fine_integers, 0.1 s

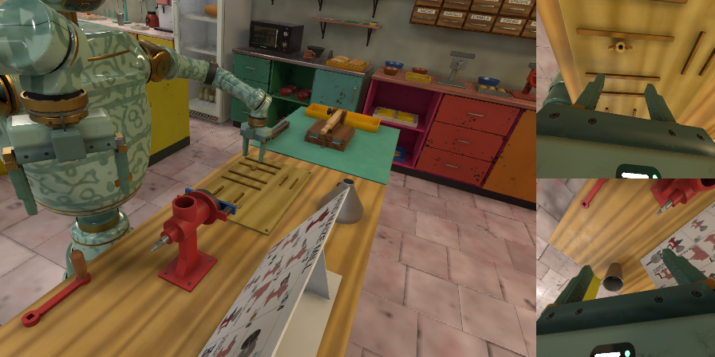R 410 -287 340, 0 0 -100, 50 87 0, 110. L 343 432 84, 2 -11 -99, 99 -14 3, 63. Base. Camera 799 -523 622, -32 80 -51, 90 43 10
40951,-28690,34007,8132,30322,5,11000,34299,43153,8380,23044,19934,-854,6332,0,0,0

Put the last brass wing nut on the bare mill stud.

40941,-28697,34038,8130,30316,2,11000,33442,45363,8098,22346,21770,6,6332,0,15,3
